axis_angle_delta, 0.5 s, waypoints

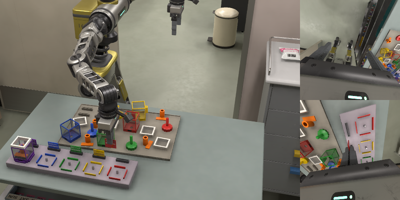R 284 -730 127, -1 1 -100, 1 -100 -1, 2. L 401 -53 306, 0 0 -100, 0 -100 0, 110. Base. Camera 724 -1867 1123, -20 80 -56, 97 24 0

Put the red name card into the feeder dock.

right position: -0.1 0.0 0.1; rotation: -0.01 -0.99 -0.12 0.1; gripper: 0.3
left position: -0.2 0.0 0.1; rotation: -0.02 -0.99 -0.17 0.1
base: 4.7 0.0 0.1
